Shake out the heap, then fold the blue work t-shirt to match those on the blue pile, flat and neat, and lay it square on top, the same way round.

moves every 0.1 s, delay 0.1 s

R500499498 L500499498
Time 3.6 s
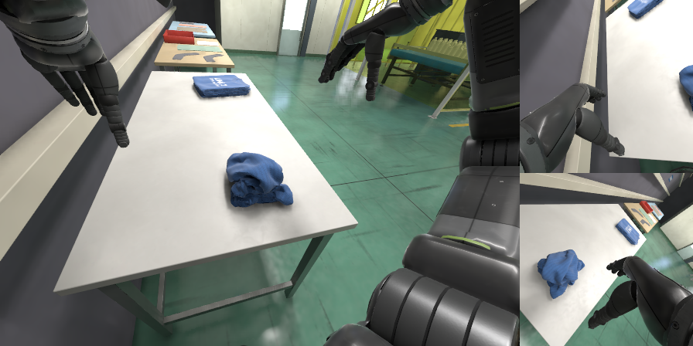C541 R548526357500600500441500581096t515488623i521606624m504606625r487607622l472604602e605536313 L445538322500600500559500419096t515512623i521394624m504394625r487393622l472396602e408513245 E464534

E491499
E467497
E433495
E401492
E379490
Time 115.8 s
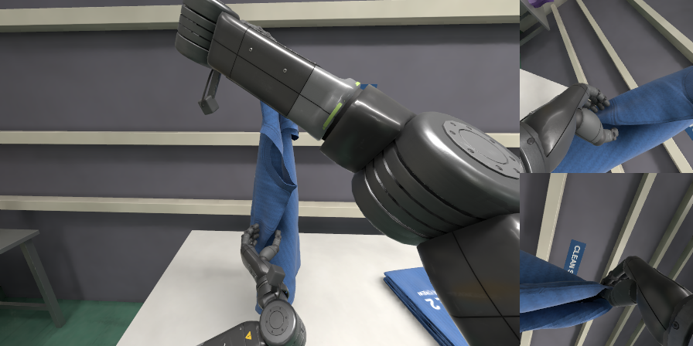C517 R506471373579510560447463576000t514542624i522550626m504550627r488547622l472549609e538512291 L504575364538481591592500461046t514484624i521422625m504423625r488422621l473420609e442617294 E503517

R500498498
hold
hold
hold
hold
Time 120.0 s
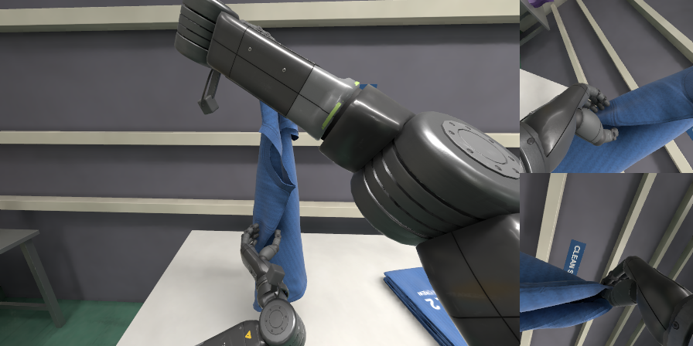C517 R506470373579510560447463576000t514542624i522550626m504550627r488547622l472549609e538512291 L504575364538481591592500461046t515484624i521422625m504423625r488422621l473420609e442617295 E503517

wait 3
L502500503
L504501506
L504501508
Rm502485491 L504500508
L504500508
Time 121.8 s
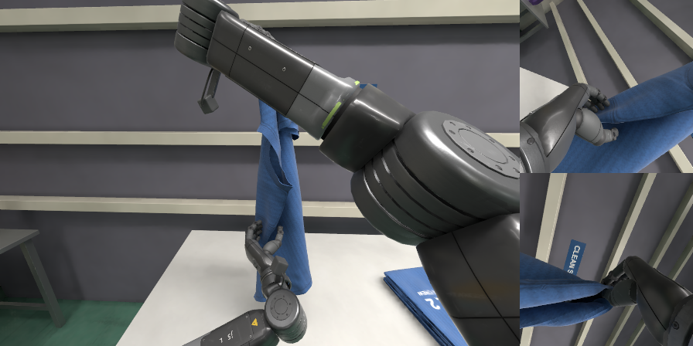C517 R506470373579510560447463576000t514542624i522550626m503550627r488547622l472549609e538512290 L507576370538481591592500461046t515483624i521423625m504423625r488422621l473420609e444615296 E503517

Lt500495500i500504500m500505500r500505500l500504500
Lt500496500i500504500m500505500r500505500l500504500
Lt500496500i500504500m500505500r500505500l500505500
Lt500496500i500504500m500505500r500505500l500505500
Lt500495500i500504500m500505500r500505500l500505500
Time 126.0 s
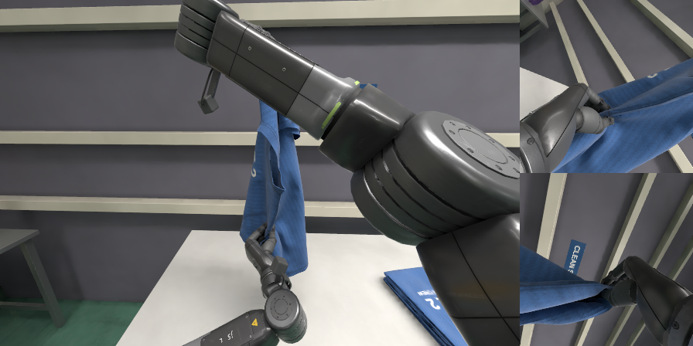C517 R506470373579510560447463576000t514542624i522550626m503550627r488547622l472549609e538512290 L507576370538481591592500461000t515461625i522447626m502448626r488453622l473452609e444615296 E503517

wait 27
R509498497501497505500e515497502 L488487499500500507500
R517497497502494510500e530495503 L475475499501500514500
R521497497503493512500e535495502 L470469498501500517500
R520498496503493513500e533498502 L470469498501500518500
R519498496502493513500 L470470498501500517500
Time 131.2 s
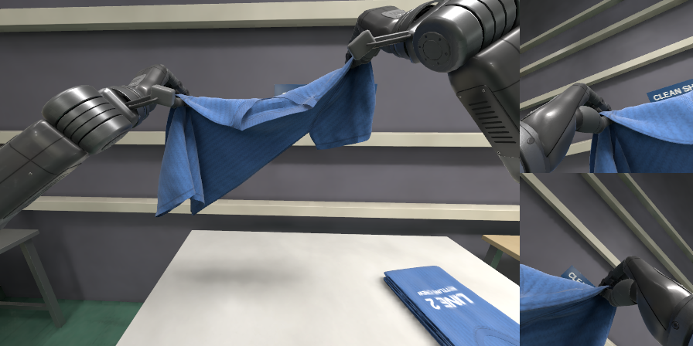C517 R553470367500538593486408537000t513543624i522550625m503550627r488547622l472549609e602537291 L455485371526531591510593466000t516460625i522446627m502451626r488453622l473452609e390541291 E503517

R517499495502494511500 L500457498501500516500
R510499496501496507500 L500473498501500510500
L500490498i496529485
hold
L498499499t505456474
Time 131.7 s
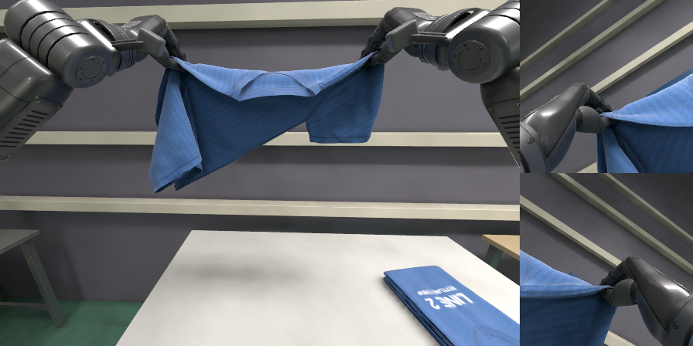C517 R558470366488534593496406534000t513543624i522550625m503550627r488547622l472549609e604541291 L455470370521535592492594466000t517460625i522446627m502451626r488453622l473452609e393532291 E503517

hold
hold
hold
R500499498
Rt508539476
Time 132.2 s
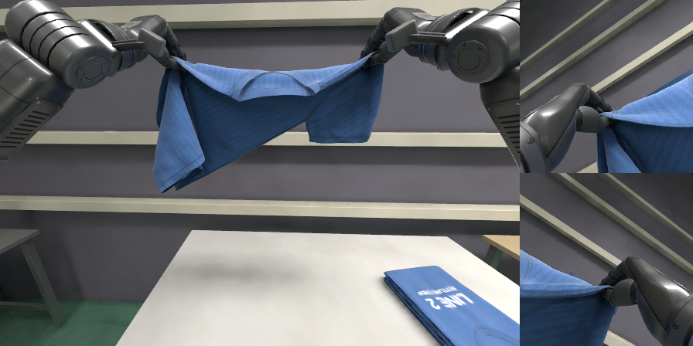C517 R558470366488534593495406534000t513543624i522550625m503550627r488547622l472549609e604540290 L455470371521534592492594467000t517460625i522446627m502451626r488453622l473452609e394532291 E503517

hold
hold
hold
hold
R504562519486500501500e513525497 L499562519486500501500e490519500
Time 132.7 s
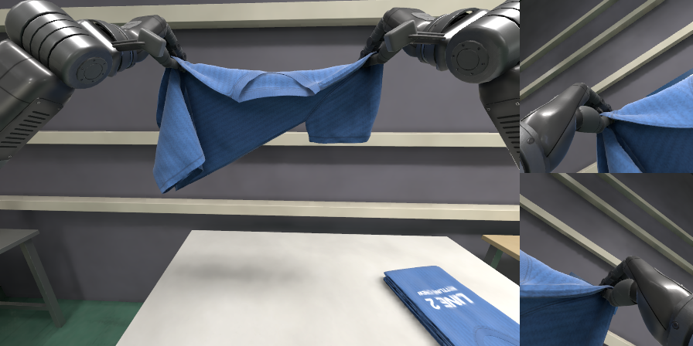C517 R557470366488535593495406534000t513543624i522550625m503550627r488547622l472549609e604540291 L455470371521534592492594467000t517460625i522446627m502451626r488453622l473452609e394532291 E503517

R507615536474500502500e519545496 L497615537473500501500e484535501
R506590530480500501500e512534497 L498590531479500501500
R501519507495500500500 L500519507495500501500
R500437477513500499500 L498438477513500500500e504481497
R498385456525500499500 L497385456526500499500e511463496
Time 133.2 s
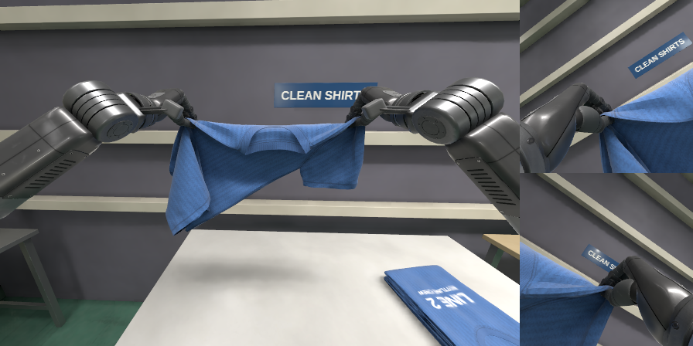C517 R559499374488554583497416554000t513543624i522550626m503551627r488547622l472549609e609548288 L454500380520555581491584446000t517460625i522446627m502451626r488453622l473452609e390538289 E503517

R498411462520500499500 L498411462520500499500
R500478489505500499500 L500478488505500500500
R502562526487500501500 L502561526486500501500
R503613546475501502500e514544500 L503613546475500501500e489535505
R502587534480500501500 L502587535481500501500
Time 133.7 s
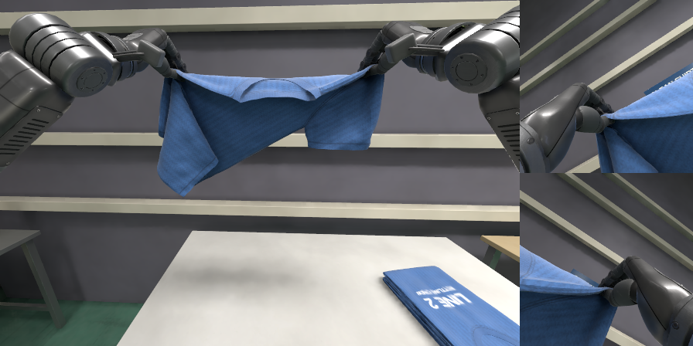C516 R559488372488546588496411546000t513543624i522550625m503551627r488547622l472549609e609551292 L454489377520547586492588453000t517460625i522446627m502451626r488453622l473452609e390540293 E503517

R501521508494500500500 L500520508495500500500
R499436474514500499500 L498435473514500499500
R498384453526500498500 L498383453526500499500e512465496
R499411462520500499500 L498411462519500500500
R500480490505500500500 L500480491504500500500
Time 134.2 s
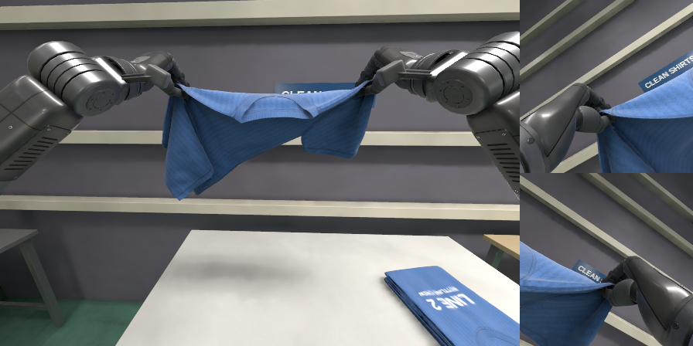C517 R558472365488536592495407536000t513543624i522550625m503551627r488547622l472549609e606541289 L454473370521536591492593465000t517459625i522445627m502451626r488453622l473452609e392532289 E503517

R502562527486500501500e509525500 L502562528486500501500
R503613547474500501500e515542498 L503614547475499501500
R502587535481500501500e510531498 L502588534481500501500
R500521507495500500500 L500521507495500500500
R499435473513500499500 L498434473514500499500
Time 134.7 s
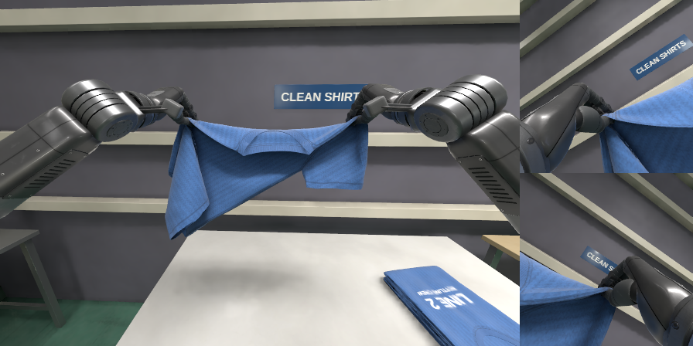C517 R559504376488556582497418556000t513543624i522550626m503551627r488547622l472549609e609553287 L454505381520557580491582444000t517460625i522445627m502451626r488453622l473452609e389542289 E503517

R498384453525500499500e486457502 L498383453526500499500e512465497
R499411462520500499500e488466501 L497411463519500500500
R500468487e494488501 L499468487507500500500
Re499502501
hold
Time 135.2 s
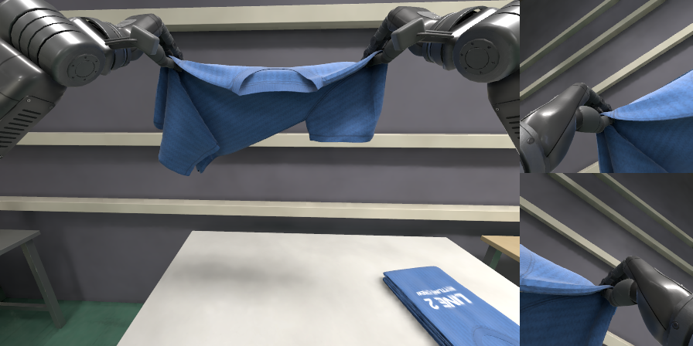C516 R558469365488534593495406534000t513543624i522550625m503551627r488547622l472549609e606541292 L454470370521534592492594467000t517459625i522445627m502451626r488453622l473452609e393532292 E503517

hold
hold
hold
hold
R500498496 L500498497
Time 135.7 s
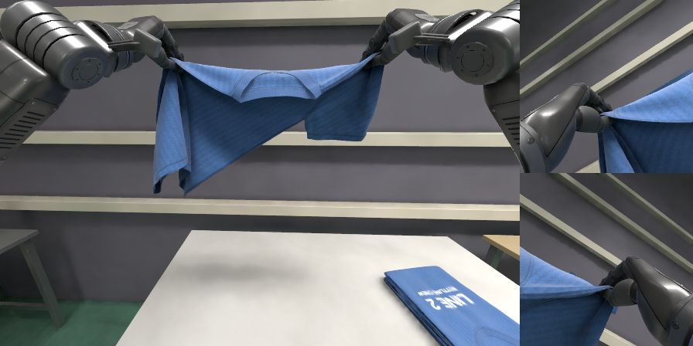C517 R558470365488534593495406534000t513543624i522550625m503551627r488547622l472549609e606541289 L454471370521534592493594466000t517459625i522445627m502451626r488453622l473452609e393532290 E503517

R500498498 L500499498
R500498498 L500498497
R501498497
L500498496
hold
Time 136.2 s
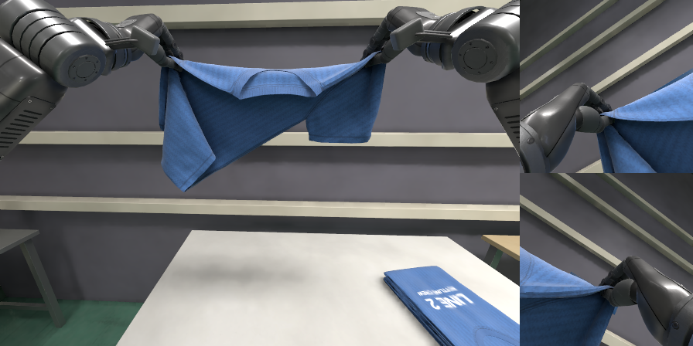C517 R559470365488535593495406534000t513543624i522550625m503551627r488547622l472549609e606540289 L453470370521535591493594466000t517459625i522445627m502451626r488453622l473452609e393532289 E503517

hold
hold
R500499499
hold
Lt504458476i496529486
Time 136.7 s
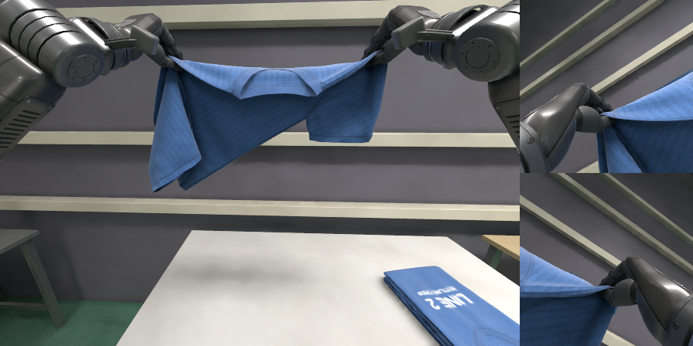C517 R558470365488535593495406534000t513543624i522550625m503551627r488547622l472549609e606540289 L453470370521535592493594466000t517459625i522445627m502451626r488453622l473452609e393532290 E503517

L498498498t502465482i496525489m503510495
L497498498t501472488i497521492m503507496
L495498498t500478491i497517493m503506497
L495499498t500481493i497515494m502505497
L495499499t500483494i499514495
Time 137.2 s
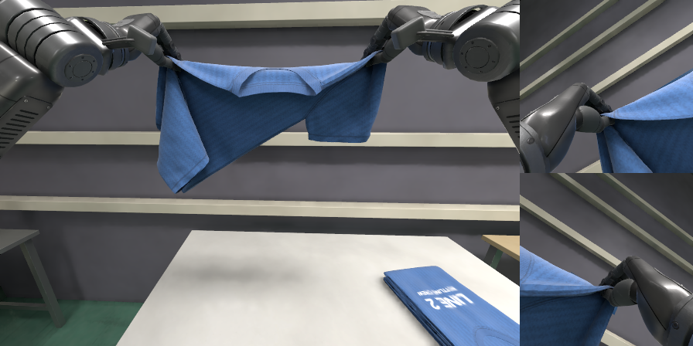C517 R558470364488535593495406534000t513543624i522550625m503551627r488547622l472549609e606540289 L452470369521535592493594466000t517460625i520445627m504450626r488453622l473452609e392533289 E503517

L496499499t499485495i501514495m501505498
L496498498t499486496i499513496m501505498
L496498498t498487496i498512496
L495498498t498487496m500504498
L495499498t498488496
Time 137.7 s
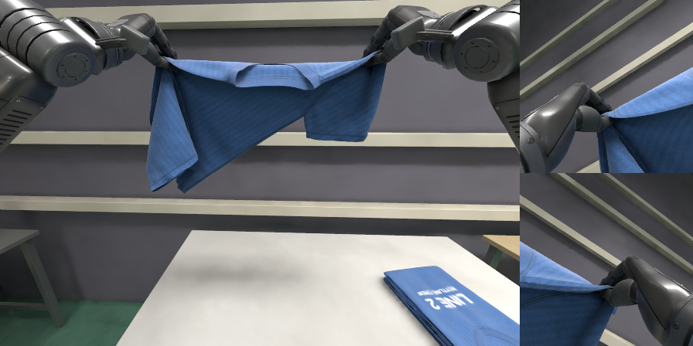C517 R558470364488535593495406534000t513543624i522550625m503551627r488547622l472549609e606540289 L450470370521535591492594466000t518461626i522445627m504450627r488453622l473452609e391533288 E503517

L495499499
L496499499t498488496i498511496
L495499499
L495499498
L495498498
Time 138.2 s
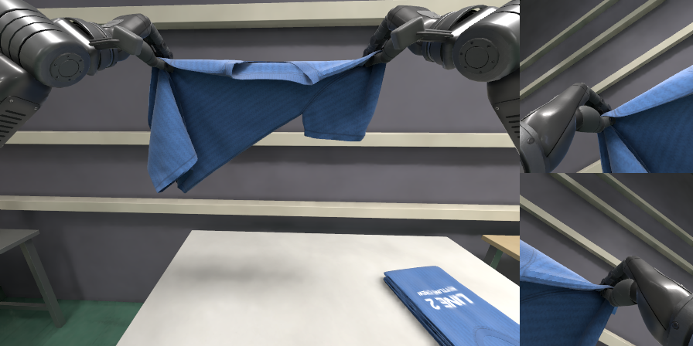C517 R558470364488535593495406534000t513543624i522550625m503551627r488547622l472549609e606540290 L448470370521535591492594466000t518461626i521445627m503450627r488453622l473452609e390534288 E503517

L495498498t498489497
hold
hold
hold
hold
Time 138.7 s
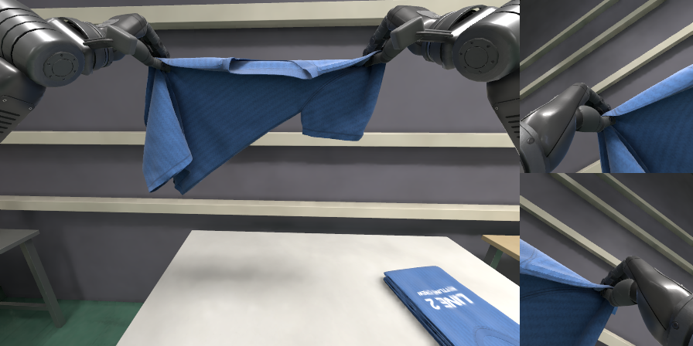C517 R558470364488535593495406534000t513543624i522550626m503551627r488547622l472549609e606540290 L446470370521535591492594466000t518462626i521445627m503450627r488453622l473452609e389534287 E503517

hold
hold
hold
hold
hold
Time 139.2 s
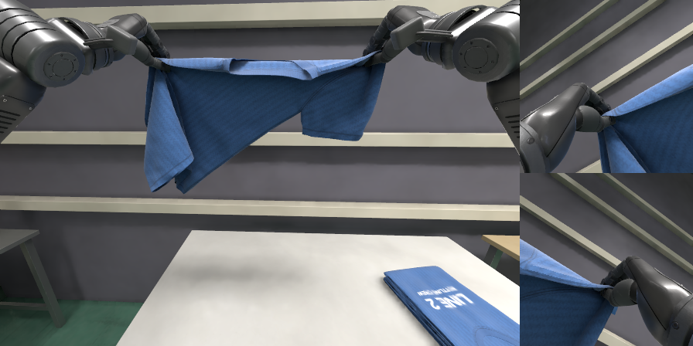C517 R558470364488535593495406534000t513543624i522550626m503551627r488547622l472549609e606540290 L446470370521535591492594466000t518462626i521445627m503450627r488453622l473452609e389534287 E503517

hold
hold
hold
hold
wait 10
R495498501500502495500 L503517498501499494500t498485495i499513496
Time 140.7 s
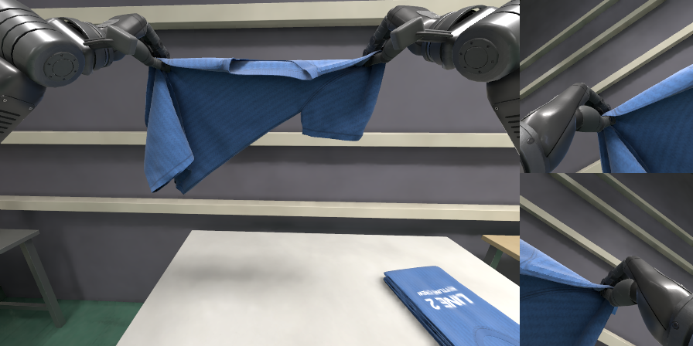C517 R558470364488535593495406534000t513543624i522550626m503551627r488547622l472549609e606540290 L446470370521535591492594466000t518462626i521445627m503450627r488453622l473452609e389534287 E503517

R489497503500504490500 L508535498501499489500t500472488i498519492m501508495
R485497505500504488500 L509543499501500486500t503459478i497527488m502512493
R484497505500504488500 L509543499501501486500t504454473i496530485m502514492e493529502
R484497505499504489500 L511543498500501486500m503512493
R485497504499504489500 L512542497500500486500i496530485
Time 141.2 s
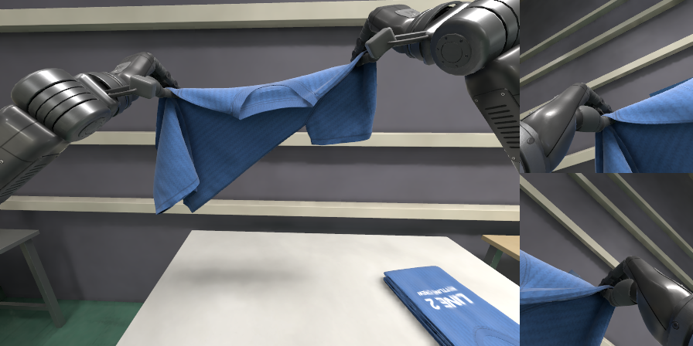C517 R552469367500536593481409536000t513543623i522550626m502551627r488547622l472549609e600534291 L451489370527528592513594468000t517460626i522446627m503452626r488453622l473452609e385550288 E503517

R486498504500504488500 L513542497501500486500
R486498504500504488500 L513542498501500486500e501529505
R484498504499504488500 L515542498500500485500e506530507
R482497504499504487500 L517540497500500485500e511531510
R482497504500505486500 L518539497501500484500e515532511
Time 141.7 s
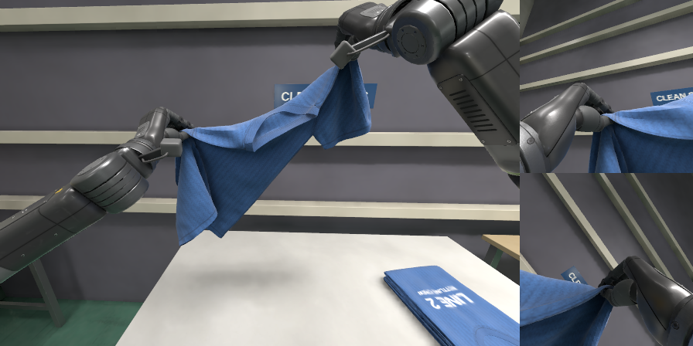C517 R544468371516536592464416539000t513544623i522550626m502551627r488547622l472549609e593527293 L458512369534519592538587468000t517460626i522446627m503451626r488453622l473452609e387566292 E503517

R482498504500505486500 L518541497501500484500e517534510
R483499504499504487500 L518541497500500484500e518536509
R482498504499504486500 L519540497501501484500t504455473e520536507
R482498504500505486500 L519540496501500484500e522536506
R482497504500505486500 L519539496501500484500e524536504
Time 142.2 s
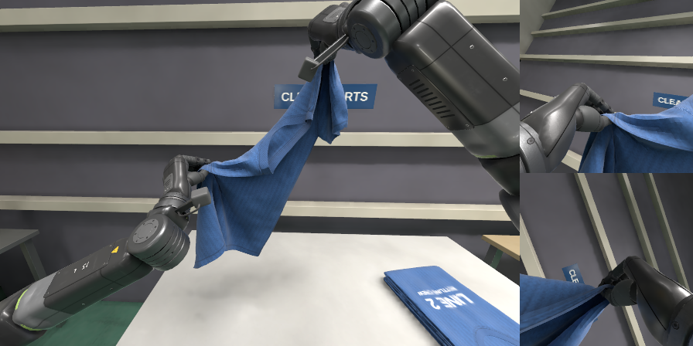C517 R534468374533531589446428544000t513544623i522550626m502551627r488547622l472549609e583521294 L467535368538506592562572470000t517460626i522446627m503451626r488453622l473452609e397586296 E503517

R482499504499504487500 L521538497501500483500e527535503
R481499504499504487500 L523536498501500483500e531533503
R481499506499505486500 L528534498500500484500e535532503
R480499506500505486500 L532532497500500484500e540530503
R480499506500504486500 L532529497501500484500e541527501
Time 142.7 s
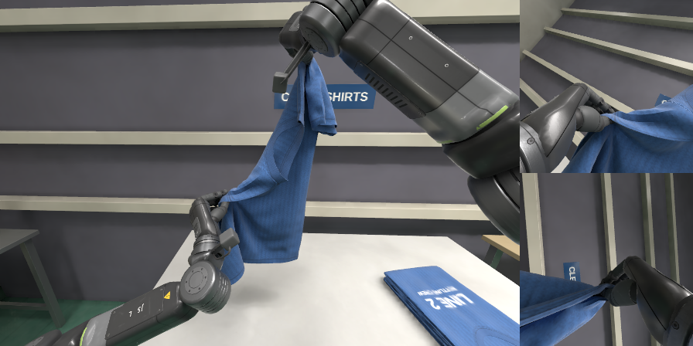C517 R524467378547522585434445551000t513544623i522550626m502552627r488547622l472549609e571515294 L480554367538493592581550470000t517460625i522446627m503451626r488453622l473452609e415604298 E503517

R480500506499504486500 L533530497501500484500m503513492e541525498
R480500506499504487500 L533530497501500484500e541522496
R481500505500504487500 L531528497500500484500e538518495
R489499502 L519517498500500490500
R497498499500501497500 L507505498
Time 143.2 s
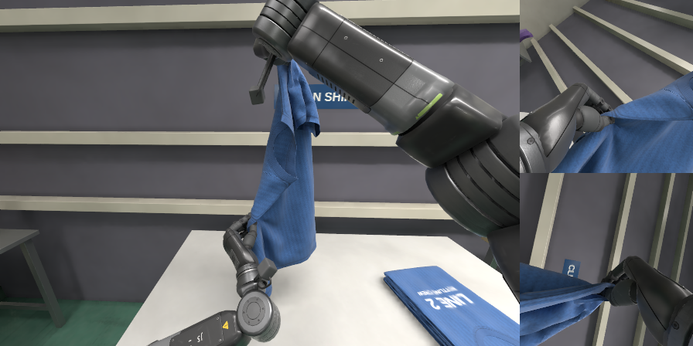C517 R514468381558510581427463557000t513545623i522550626m502552627r488547622l472549609e559512293 L497570366534481592592524470000t517460625i522446627m502451626r488453622l473452609e435614296 E503517

hold
R500499498
hold
hold
R500499500 L500499500
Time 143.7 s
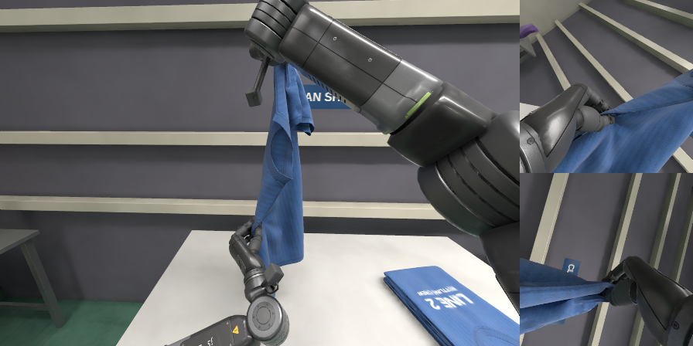C517 R514467382558510581427464557000t513545623i522550626m502552627r488547622l472549609e558512293 L497571366534481592593524471000t517460625i522446627m502451626r488453622l473452609e435614296 E503517

R500500501 L500499502
R500501502 L500500503
L500500502
R501499500
hold
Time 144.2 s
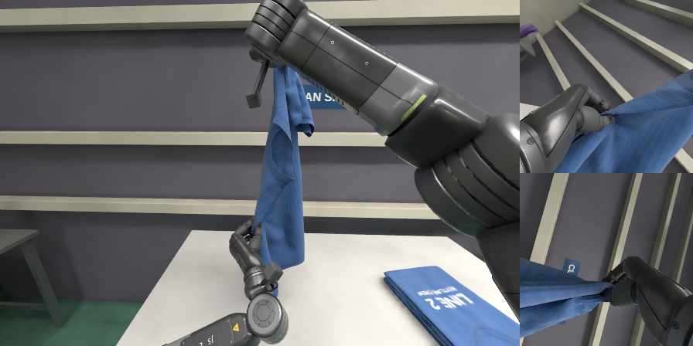C517 R514468383558510581427463557000t513545623i522550626m502552627r488547622l472549609e558513293 L497571367534481592593524471000t517460625i522446627m502451626r488453622l473452609e435614296 E503517

hold
hold
hold
R500499498
hold
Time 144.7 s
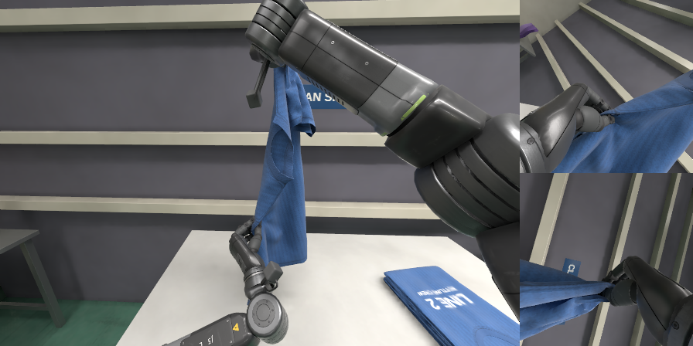C517 R514468383558510581427463557000t513545623i522550626m502552627r488547622l472549609e558513293 L497571367534481592593524471000t517460625i522446627m502451626r488453622l473452609e435614296 E503517

hold
hold
hold
hold
hold
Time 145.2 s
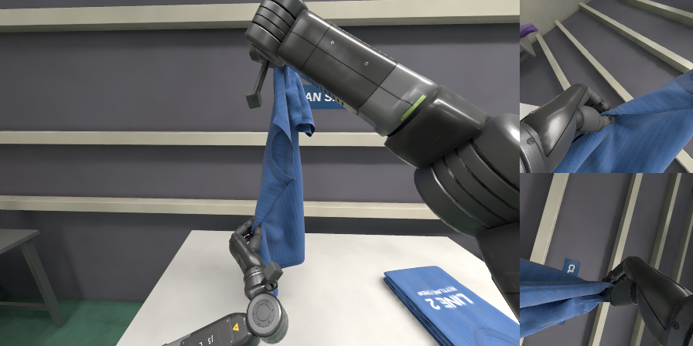C517 R514468383558510581427463557000t513545623i522550626m502552627r488547622l472549609e558513293 L497571367534481592593524471000t517460625i522446627m502451626r488453622l473452609e435614296 E503517

hold
hold
hold
hold
hold
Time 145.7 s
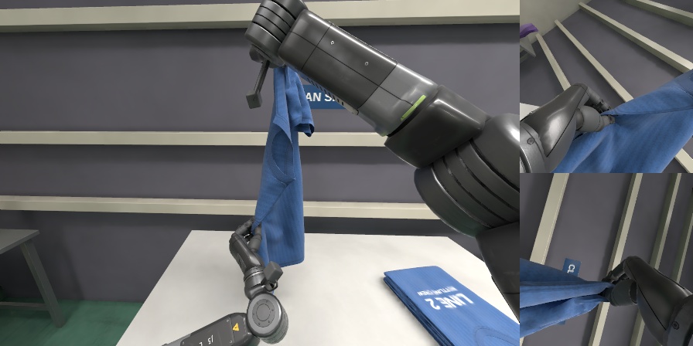C517 R514468383558510581427463557000t513545623i522550626m502552627r488547622l472549609e558513293 L497571367534481592593524471000t517460625i522446627m502451626r488453622l473452609e435614296 E503517

hold
hold
hold
hold
hold
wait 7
